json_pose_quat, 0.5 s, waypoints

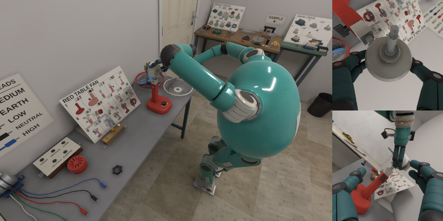R 501 -130 224, -1 96 28, 64 -21 74, 90, tips 0 -54 146, 12 53 147, -12 53 147. L 572 45 294, 73 48 -48, 0 71 71, 74, tips 0 48 146, 12 -44 146, -12 -44 146. Base. Camera 88 746 796, 34 -61 -71, -86 -51 2
{"right": {"position": [0.501, -0.130, 0.224], "rotation": [0.276, -0.200, -0.565, -0.751], "gripper": 0.090, "thumb": [0.000, -0.054, 0.146], "index": [0.012, 0.053, 0.147], "middle": [-0.012, 0.053, 0.147]}, "left": {"position": [0.572, 0.045, 0.294], "rotation": [0.370, 0.152, 0.846, 0.351], "gripper": 0.074, "thumb": [0.000, 0.048, 0.146], "index": [0.012, -0.044, 0.146], "middle": [-0.012, -0.044, 0.146]}, "base": [0.000, 0.000, 0.000]}

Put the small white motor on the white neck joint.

{"right": {"thumb": [0.000, -0.054, 0.145], "index": [0.012, 0.052, 0.147], "middle": [-0.012, 0.052, 0.147]}, "left": {"position": [0.571, 0.045, 0.275], "rotation": [0.371, 0.152, 0.846, 0.352], "gripper": 0.059, "thumb": [0.000, 0.017, 0.141], "index": [0.012, -0.019, 0.143], "middle": [-0.012, -0.018, 0.142]}}
